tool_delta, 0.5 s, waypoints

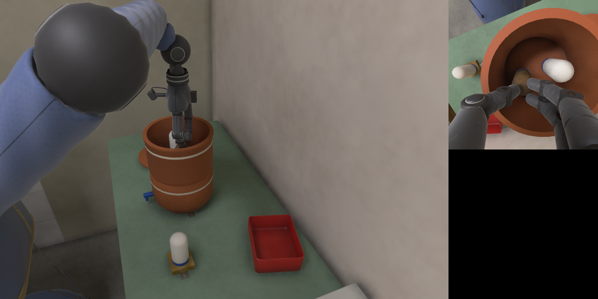R -122 489 785, 0 100 0, 5 0 100, 11, tips 0 -17 177, 15 16 178, -15 16 178. Base. Camera 761, 1 56 83, 100 -1 0

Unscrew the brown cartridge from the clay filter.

R501500511500500521501t500500500i500500500m500500500 B500500500
